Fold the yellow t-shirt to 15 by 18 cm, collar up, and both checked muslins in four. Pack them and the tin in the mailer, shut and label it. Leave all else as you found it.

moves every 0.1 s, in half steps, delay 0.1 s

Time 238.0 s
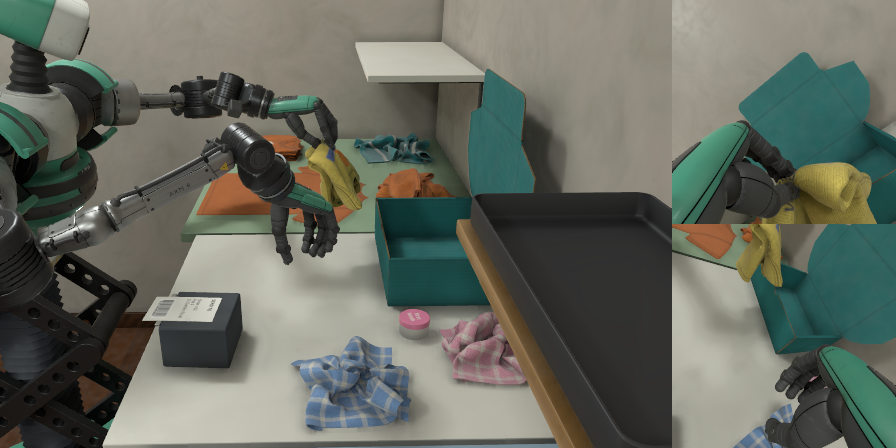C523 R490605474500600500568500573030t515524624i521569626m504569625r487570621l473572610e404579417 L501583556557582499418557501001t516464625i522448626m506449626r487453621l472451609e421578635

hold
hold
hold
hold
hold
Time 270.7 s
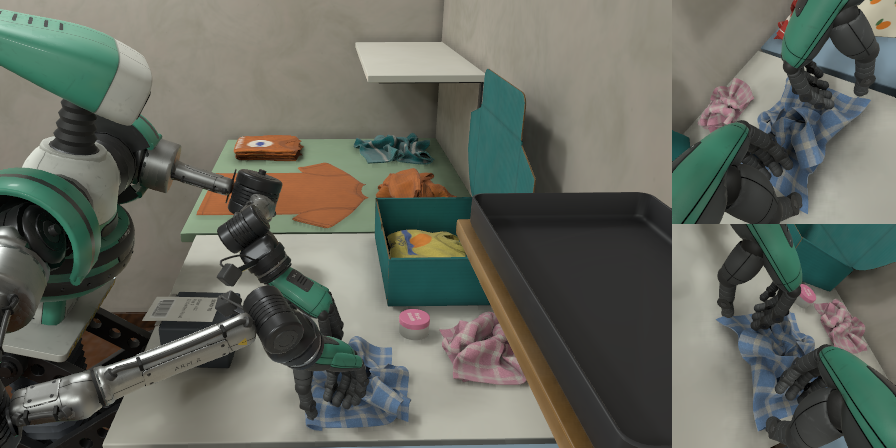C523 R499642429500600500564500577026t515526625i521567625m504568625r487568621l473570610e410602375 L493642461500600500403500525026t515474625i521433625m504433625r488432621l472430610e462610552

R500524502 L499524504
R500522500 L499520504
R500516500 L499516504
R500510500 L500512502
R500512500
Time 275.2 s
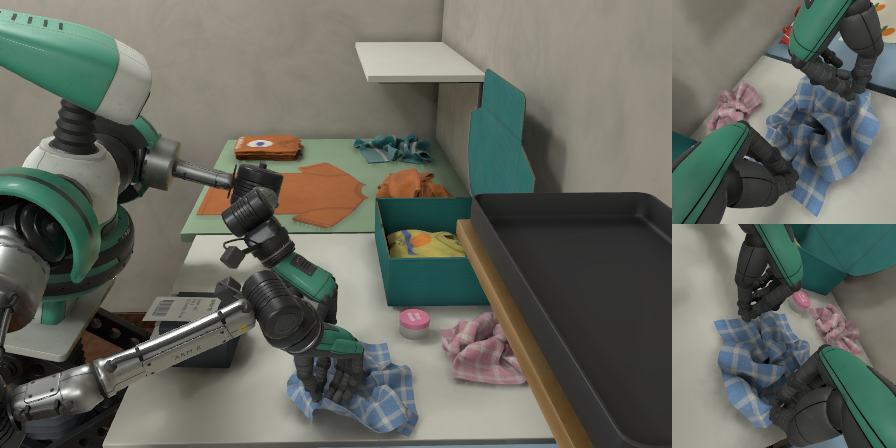C523 R499636429500600500564500577000t516537623i521547625m503547625r488547621l472549610e411602375 L495636464500600500404500528000t515454624i522450626m507452625r488453622l473451609e463607555

R502450498 L508448510500516500500
R501450496500504500500 L508450510500516500500t500500499i499501499m497498500
R501452496 L510454510500514500500t501487494i499508496m499502499
R502458498 L508460510500512500500
R502468498500502502500 L507468507500510500500t501490496i499506498m500502500
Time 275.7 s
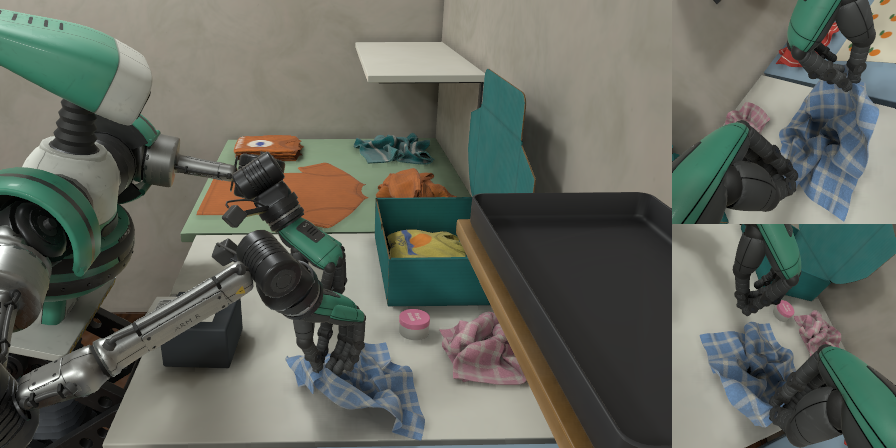C523 R500624428500600500567500575000t516537623i521547625m503547625r488547621l472549610e414601376 L497624467500600500409500541000t514457624i521448626m504450625r488449622l473447609e464602558

R502478498 L505478507500508500500t501498499i500502499m500500501
R500488498500502500500 L501488504t501499499i500502499e503488507
Lt500499499i500502499
L500500500
hold
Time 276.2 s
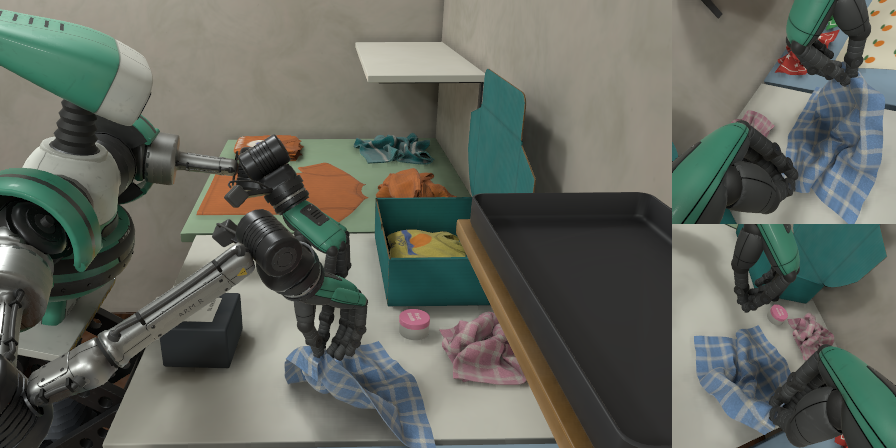C523 R500618428500600500568500574000t516537623i521547625m503547625r488547621l472549610e416601376 L498617468500600500412500547000t514456623i522448625m504450625r488449622l473447609e465599559

hold
hold
hold
hold
hold
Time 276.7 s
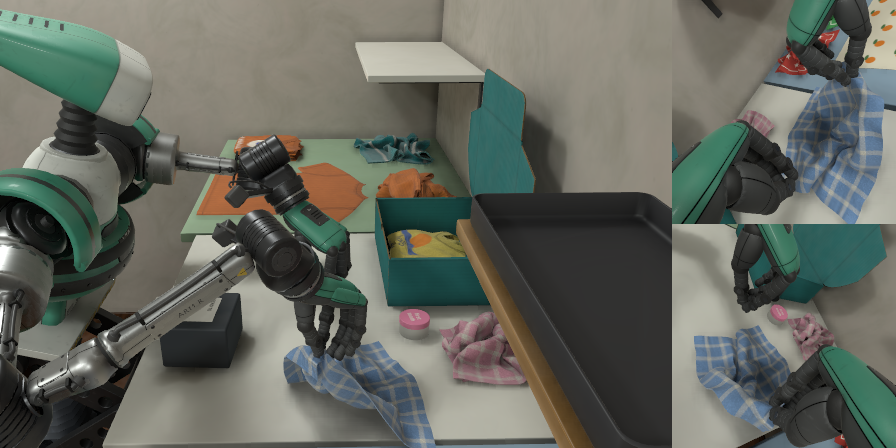C523 R500618428500600500568500574000t516537623i521547625m503547625r488547621l472549610e416601376 L499617468500600500411500546000t514457623i522448625m504450625r488449622l473447609e465599559

L500500500
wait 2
L496506499500502500500t500499500i500500501m500498500r500498500l499498501
L493514497500506500500t500509501i501491502m500491501r499491501l499491501
L491524494500508500500t500520501i500482501m499478503r500483501l499486501
L489528494500510500500t500522500i499485499m500484500r500480500l500484500
L487530493500512500500t500516500i499485499m500488499r501487499
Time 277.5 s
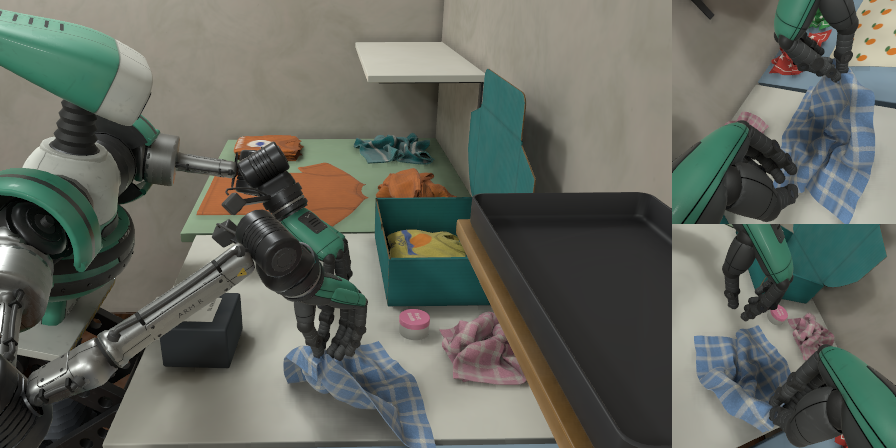C523 R500618428500600500568500574000t516537623i522547625m503547625r488547621l472549610e416601376 L497621467500600500413500550017t514468624i523437627m503437627r487437622l472437610e465601559

L487532493500512500500i499493499m501494498r500493499l501491499
L489532494500512500500t500502500
L491532494500512500500
L493532495500512500500
L493534495500512500500
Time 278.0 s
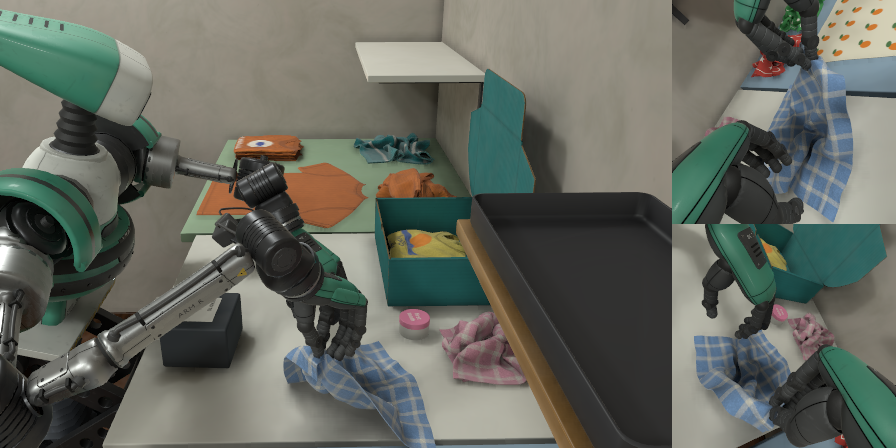C523 R500618428500600500568500574000t516537623i522547625m503547625r488547621l472549610e416601376 L495629466500600500419500558037t514480624i521427626m504428625r487427621l473426609e464605561

L494534497498512500500t501499501
L494532497498512500500
L496534499500510500500t501499500
L498534500500506500500
L500534500
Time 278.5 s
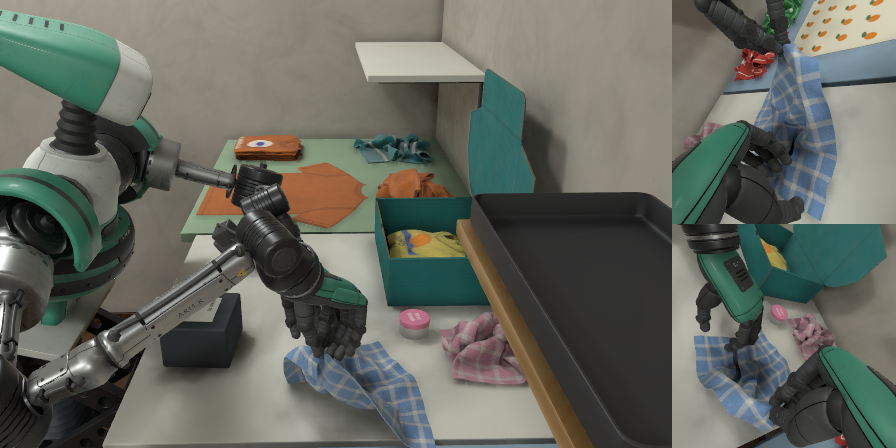C523 R500618428500600500568500574000t516537623i522547625m503547625r488547621l472549610e416601376 L493638465500600500426500567036t515479625i521427626m504428625r487427621l473425609e462610563

L500532500
L500530500
L500528500
L500520500e497502504
L500514500
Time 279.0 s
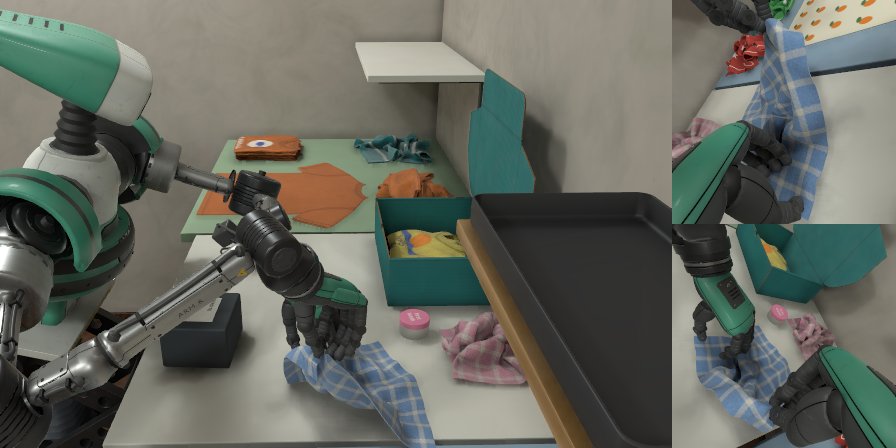C523 R500618428500600500568500574000t516537623i522547625m503547625r488547621l472549610e416601376 L493647465500600500426500568036t515478624i521427626m504428625r487427621l473425609e461614564

L498508502
hold
L500508500i500501500
Lt500501501
Lt500499501i500504500m500503500r500503500l500503500
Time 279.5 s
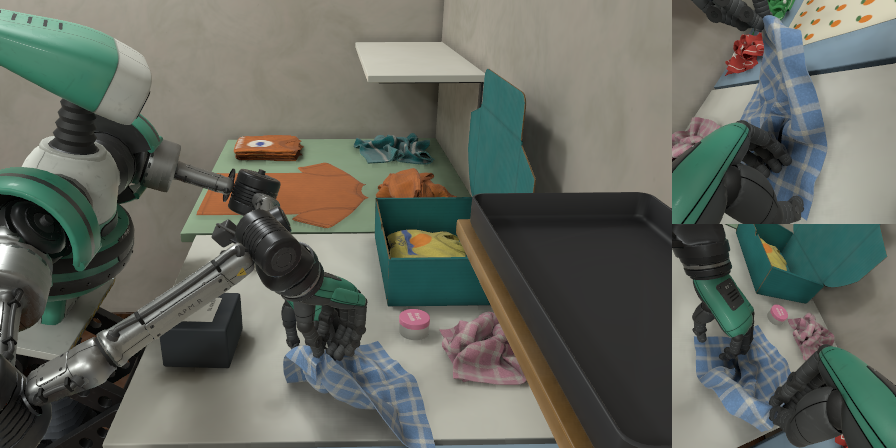C523 R500618428500600500568500574000t516537623i522547625m503547625r488547621l472549610e416601376 L493647465500600499426501567036t515478624i521427626m504428625r487427621l473425609e460614564

Lt500496500i500506500m500505500r500505500l500505500
Lt500495500i500506500l500505500
Lt500495500i500506500m500505500r500505500l500505500
Li500506500m500505500r500505500l500505500
Lt500495500i500506500m500505500r500505500l500505500
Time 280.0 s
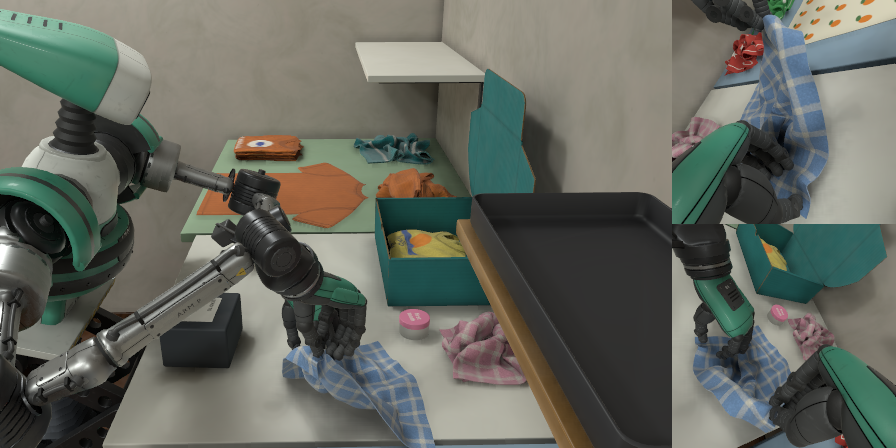C523 R500618428500600500568500574000t516537623i522547625m503547625r488547621l472549610e416601376 L493647465500600500426500567028t515476624i521434626m504433625r487432621l472431609e460614564

Lt500495500i500506500m500505500r500505500l500505500
Lt500494500i500506500m500505500r500505500l500505500
Lt500494500i500507500m500505500r500505500l500505500
Lt500494500i500507500m500505500r500505500l500505500
Lt501494500i500507500m500505500r500505500l500505500
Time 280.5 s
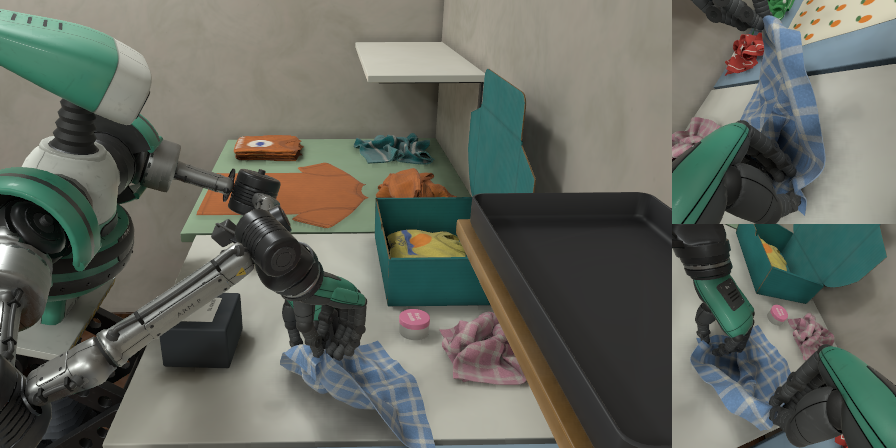C523 R500618428500600500568500574000t516537623i522547625m503547625r488547621l472549610e416601376 L493647465500600500426500567013t514470625i521444626m504441625r487441622l472439609e461614564

Lt501493500i500507499m500505500r500505500l500505500
Lt501493499i500507498m500506499r500505500l500505500
Lt501498499m500506499r500505500l500505500
Lm500505500r500505500l500505500
Lm500505500r500505500l500505500
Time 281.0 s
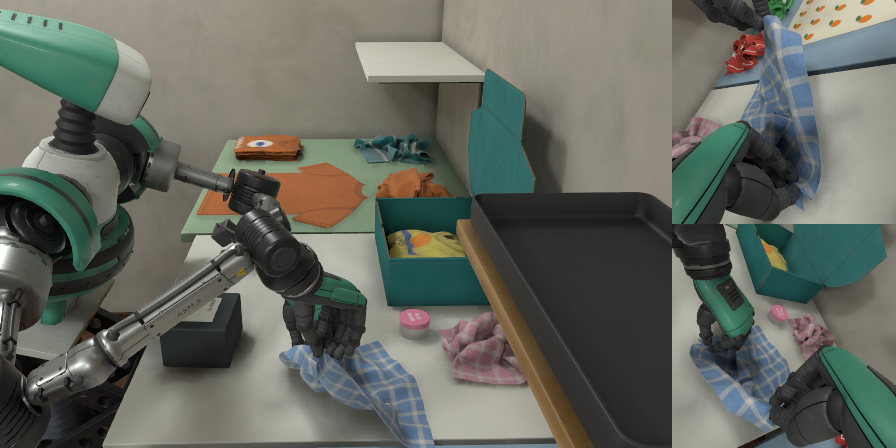C523 R500618428500600500568500574000t516537623i522547625m503547625r488547621l472549610e416601376 L493647465500600500426500567001t515466625i522451625m504448625r487448622l472446609e460614564

Lt500498500i499499500m499500500r500504500
Lt502484495i499506497m500502498
Lt504470487i498514493m500505496
Lt505461480i497520490m501509495
hold
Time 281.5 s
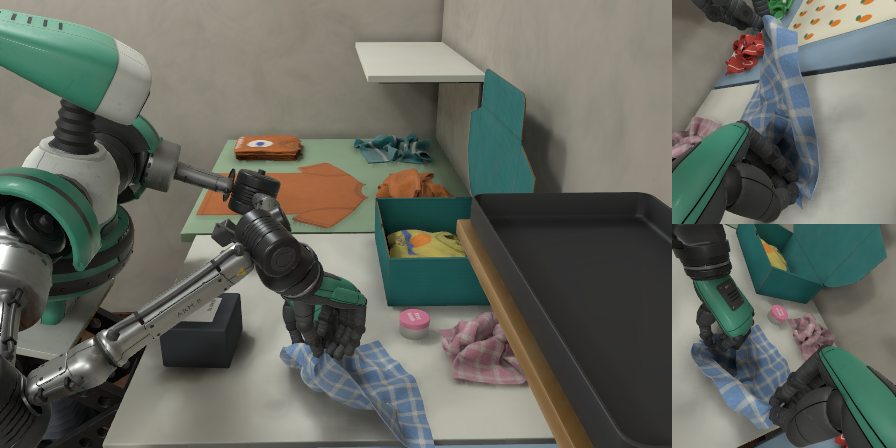C523 R500618428500600500568500574000t516537623i522547625m503547625r488547621l472549610e416601376 L493647465500600500426500567000t515464624i521451625m504451624r487453622l472451609e460614564

hold
Li497522489m501509495
Lt506464481m501510495
Li496523489
Lt507463480i497523488m503510495
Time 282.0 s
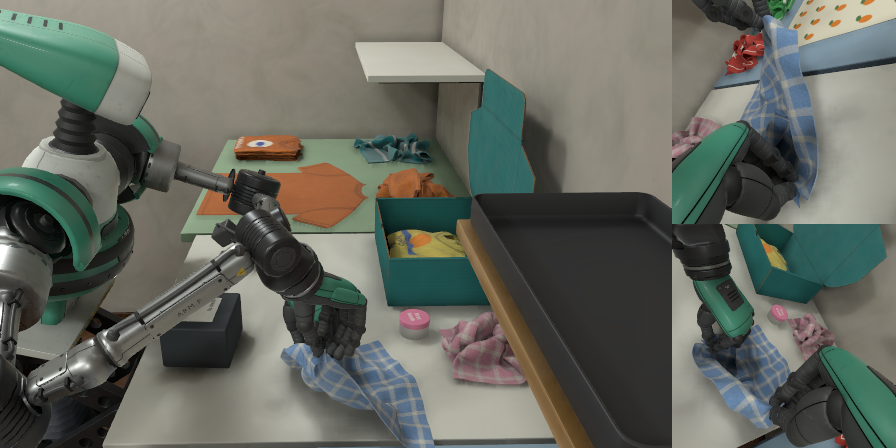C523 R500618428500600500568500574000t516537623i522547625m503547625r488547621l472549610e416601376 L493647465500600499426501567000t513462624i521451625m502452624r487453622l472451609e460614564

hold
Lt507462480m503511495
hold
hold
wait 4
L498498500
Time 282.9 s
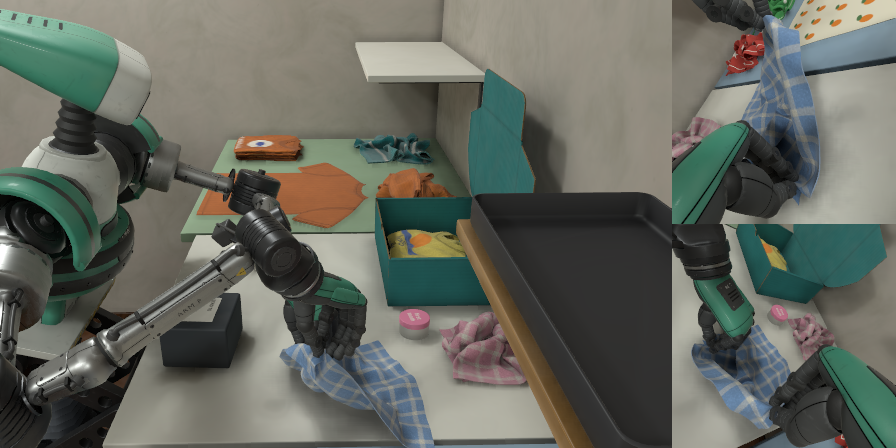C523 R500618428500600500568500574000t516537623i522548625m503547625r488547621l472549610e416601376 L494647465501600500426501567000t514461624i522450626m505451626r487453622l472451609e460614564

L500488502
L502472502
L501460504m500512493
L501454504
L503454505
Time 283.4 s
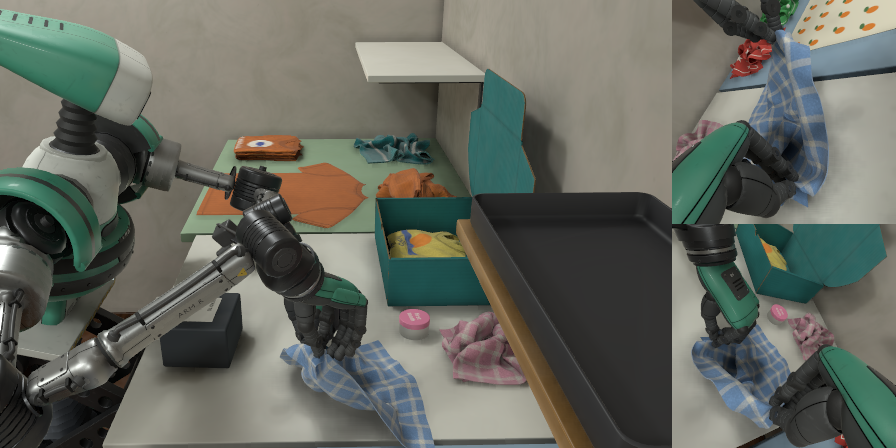C523 R501618428500600500568500574000t516537623i522548625m503547625r488547621l472549610e416601376 L494642465500600500426500567000t513460624i522450626m505451626r487453622l472451609e461612564

L506454503
L507456503500498500500
L507458505502496500500
L509456506
L509458506500496500500
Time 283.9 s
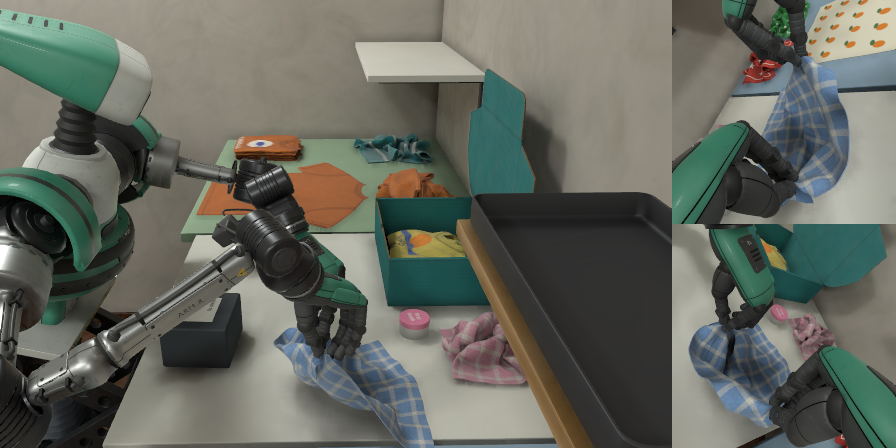C523 R500618428500600500568500574000t516537623i522548625m503547625r488547621l472549610e416601376 L495630466500600500425500566000t513460624i522450626m506451626r487453622l472451609e463607563

L509458506e506474499
L509462506500498500500
L511464506500498500500
L507472503
L506480503500498500500
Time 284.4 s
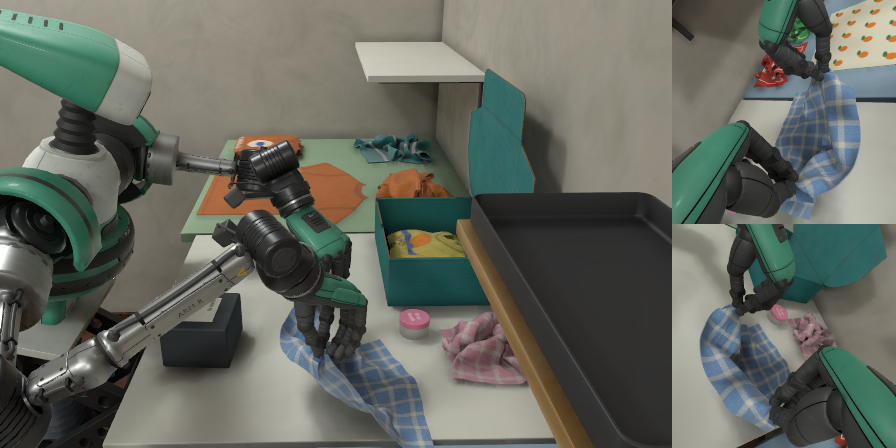C523 R500618428500600500568500574000t516537623i522548625m503547625r488547621l472549610e416601376 L498619468500600500424500565000t513460624i522450626m506451626r487453622l472451609e464601563

L502490500
L500496500
hold
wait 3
R502484502 L502484502
R504468503500502500500 L504468503500498500500
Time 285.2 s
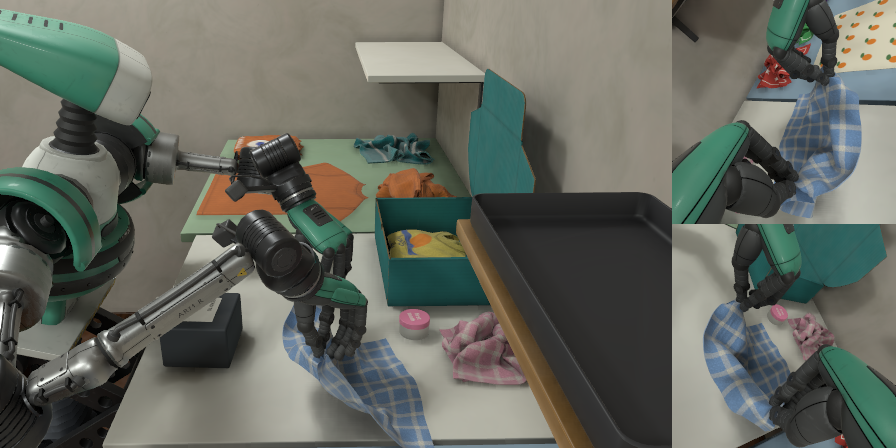C523 R500618428500600500568500574000t516537623i522548625m503547625r488547621l472549610e416601376 L499618468500600500423500564000t513460624i522450626m506451626r487453622l472451609e465600562

R503450505 L505450507
R503440507500504500500 L504440511500498500500
R502432509 L503434517500496500500
R502434513498504500500 L502434523
R501436518498504500500 L499436526500498500500
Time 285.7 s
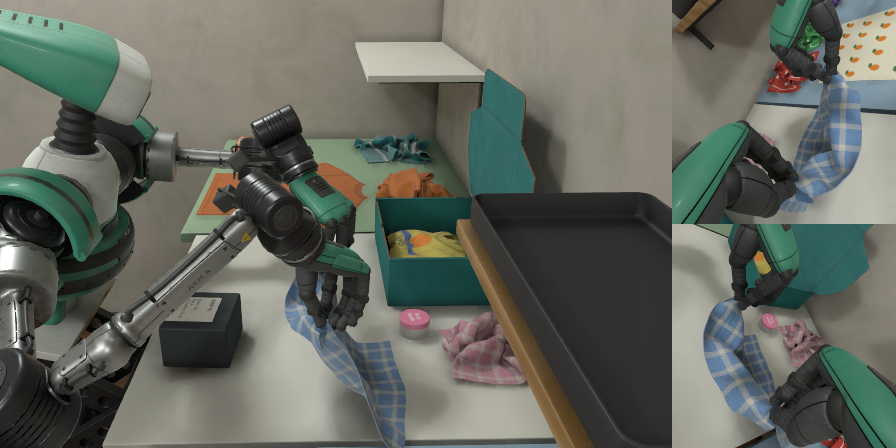C523 R501607429500600500569500572000t516537623i522548625m503547625r488547621l472549610e424601379 L500607470500600500422500563000t513460624i522450626m506451626r487453622l472451609e466594561

R498440522500506500500 L498440532500498500500e501464516
R494444529 L494446540500496500500e498452532
R492450539500504500500 L493450546e494456540
R489454549498504500500 L490454551500498500500e492470539
R485462556498504500500 L487462557502498500500
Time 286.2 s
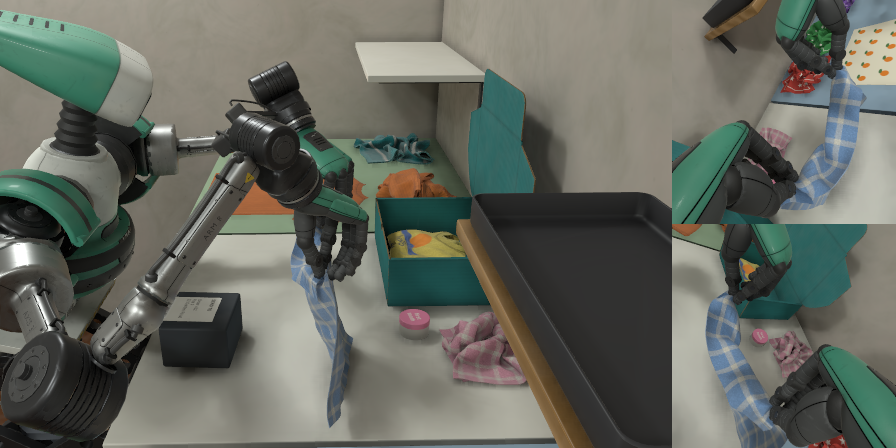C523 R501590436500600500572500569000t516537623i522548625m503547625r488547621l472549610e435598385 L499590479500600499420500560000t513460624i522450626m506451626r487453622l472451609e465584567

R485468558500504500500 L487468559502496500500
R486474561 L486472561
R486480562500504500500 L486480562500498500500
R485488566500504500500e526484523 L488488565500498500500
R487492567e517476516 L487492567
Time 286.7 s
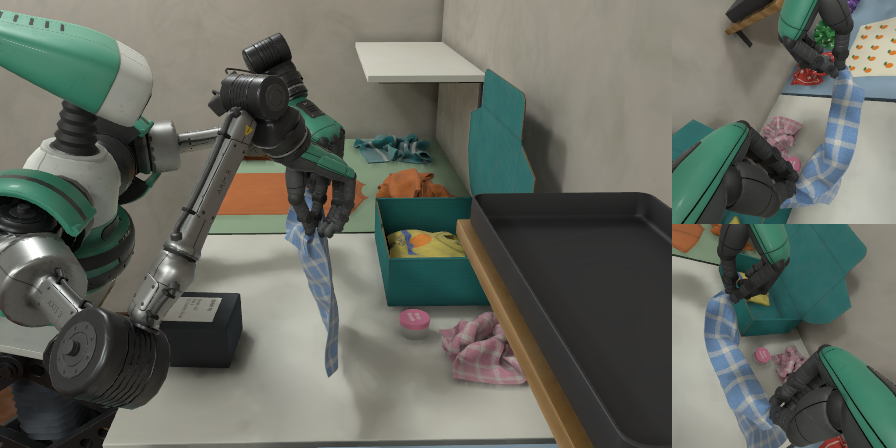C523 R498582451500600500575501566000t516537623i522548625m503547625r488547621l472549610e445595392 L495582495500600500419500559000t513460624i522450626m506451626r487453622l472451609e463582578

R487494567500502500500e517474516 L487494567500498500500
R488496565500504500500 L489498567
R489496567 L491496568502498500500
R489496567502504500500 L491496568502498502500
R488498565502504500500 L489498565
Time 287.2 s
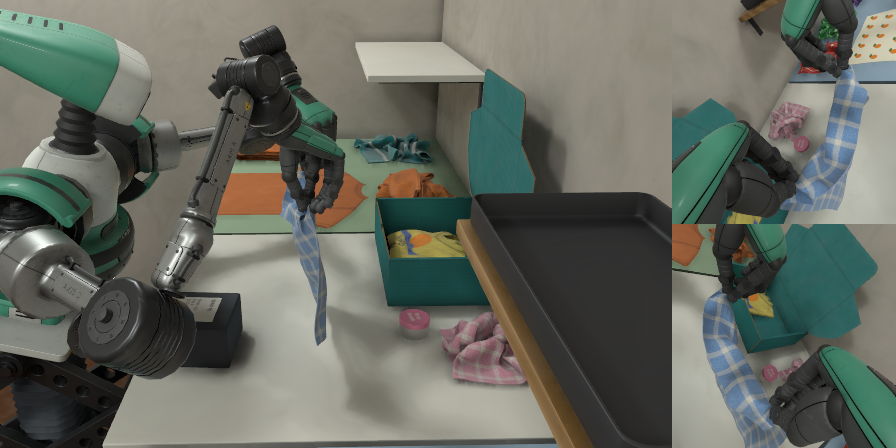C523 R495581469500600499576501565000t516538623i522548625m503547625r488547621l472549610e451590398 L493581512500600499418501557000t513460624i522450626m506451626r487453622l472451609e457585591

R488498561500504498500 L490498561500498500500
R491500555 L492498553
R494498544500502500500 L492498541500498500500
R496500530 L494500529
R497500514 L497500516
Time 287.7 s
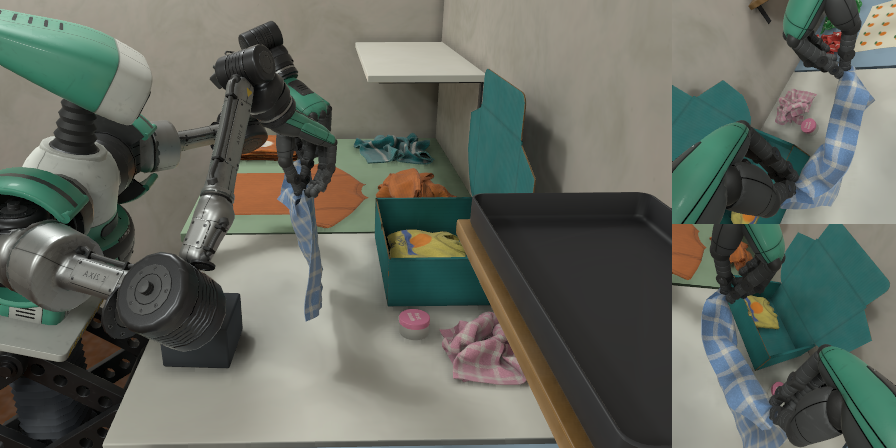C523 R492580484500600500578500563000t516538623i522548625m503547625r488547621l472549610e458587407 L490580527500600499417501556000t513460624i522450626m506451626r487453622l472451609e450587602

L499500504502500500500
hold
hold
hold
hold
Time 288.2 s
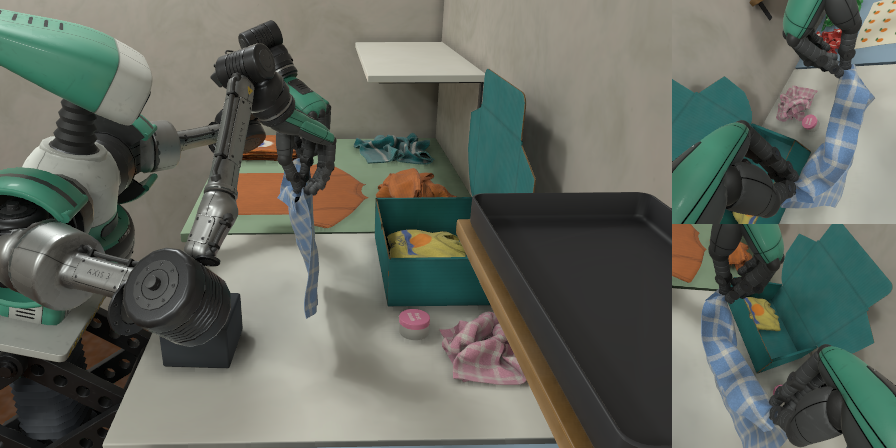C523 R492580486500600500578500562000t516538623i522548625m503547625r488547621l472549610e459587408 L490580529500600500417500556000t513460624i522450626m506451626r487453622l472451609e449588603

hold
hold
hold
hold
hold
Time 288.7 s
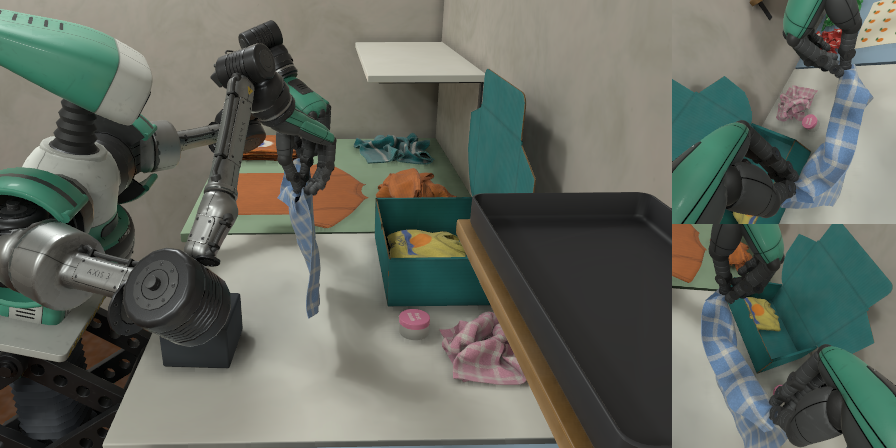C523 R492580486500600500578500562000t516538623i522548625m503547625r488547621l472549610e459587408 L490580529500600500417500556000t513460624i522450626m506451626r487453622l472451609e449588603

hold
hold
hold
hold
hold
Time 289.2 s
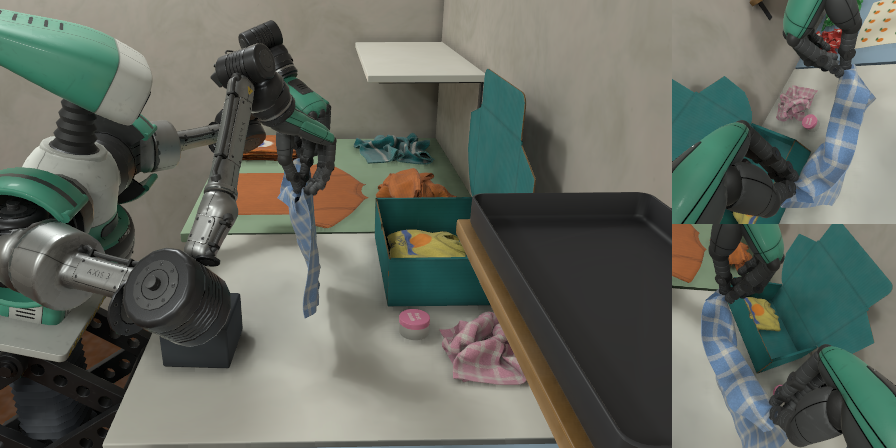C523 R492580486500600500578500562000t516538623i522548625m503547625r488547621l472549610e459587408 L490580529500600500417500556000t513460624i522450626m506451626r487453622l472451609e449588603

hold
hold
R497498507e500490500 L496496509500500502500
R493498515500500502500e502482502 L492494521499500504500
R487498524499500506500e503478507 L488494530499500504500e482496521
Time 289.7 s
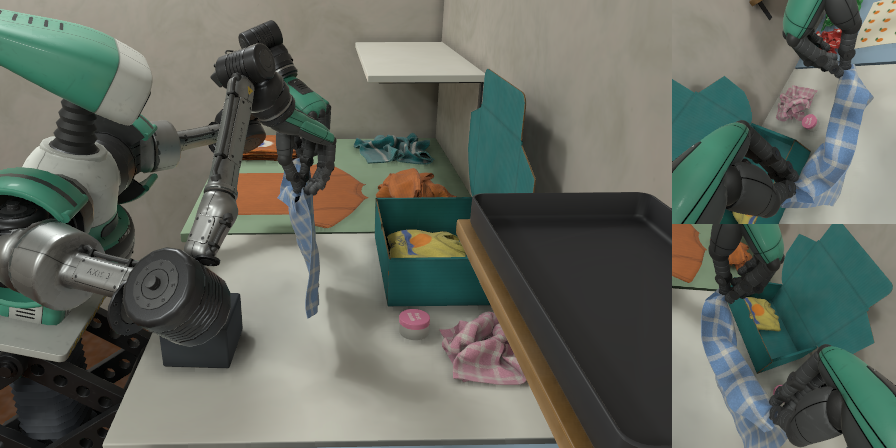C523 R492580486499600500578500562000t516538623i522548625m503547625r488547621l472549610e459586408 L490580530499600500417500556000t513460624i522450626m506451626r487453622l472451609e449588603

R484498530499498506500e506482513 L485494536499502506500e472490529
R480498531501498506500 L482492539501502506500e467482532
R478498530501498506500 L480494539500502508500e470490531
R478500528500498508500 L479496537498502508500
R478498528500498508500 L477496536498502508500
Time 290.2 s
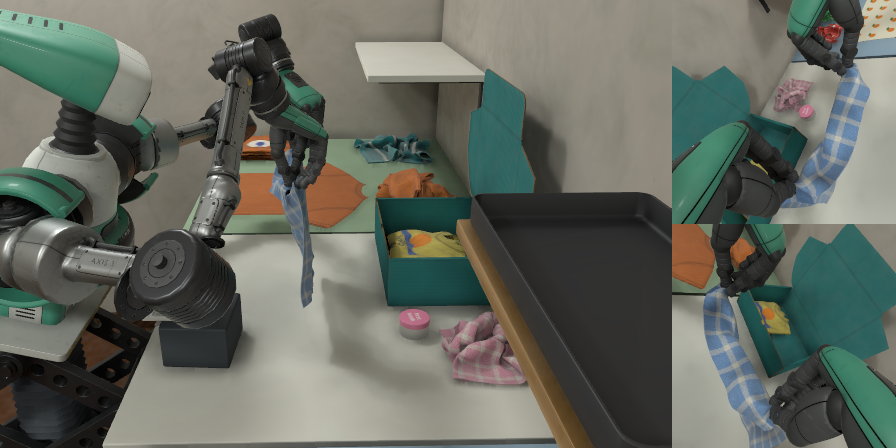C523 R487580494494600500577505563000t516538623i522548625m503547625r488547621l472549610e460582412 L485579539494600500418495557000t513460624i522450626m506451626r487453622l472451609e442585610

R475498526499500506500e502478511 L475496536500502508500
R473500525499500506500e497470504 L471496535500502508500
R471500525500498508500e500478508 L469496533500502508500
R471500525500498508500 L470500531500502508500
R471502523500500508500 L472502529500500508500
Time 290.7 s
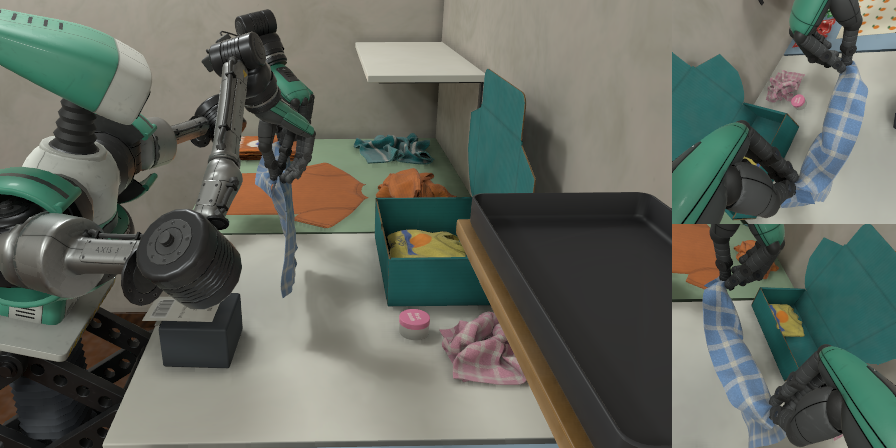C523 R480580501488599499576510564000t516538623i522548625m503547625r488547621l472549610e462578416 L478578548487599499419490558000t513460624i522450626m506451626r487453622l472451609e435586616

R468504520500500508500 L470502529500500508500e465494522
R464506518500500510500 L464504526500500510500e457486524
R462506515498500510500 L463504523500500510500
R465508514498500508500 L466504520498500508500
R471510513499500506500t504535482e500490502 L470506517499500506500
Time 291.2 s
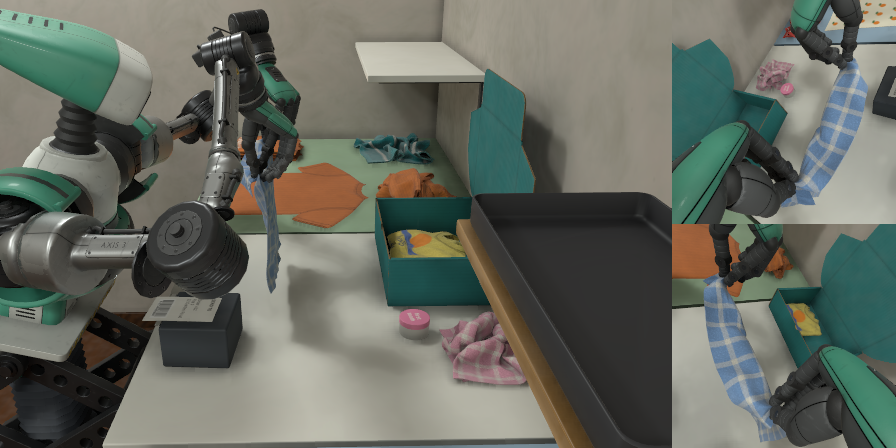C523 R473581506480598499575515565000t516538623i522548625m503547625r488547621l472549610e463577420 L471579554480598499420485558000t513459623i522450626m506451626r487453622l472451609e426585621

R478508508501500506500e495484493 L477506512501500506500
R483504505e495486493 L482504507
Re497492495 L491500502
R496500501
hold
